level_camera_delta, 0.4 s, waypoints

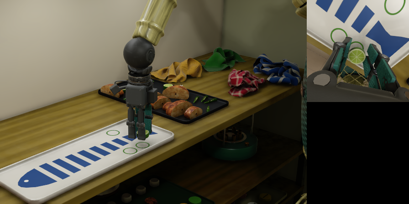R -37 602 1333, 0 100 0, 36 0 93, 37. Base. Camera 656, 0 36 93, 100 0 0

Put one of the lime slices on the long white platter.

R499501499499500500498 B500500500
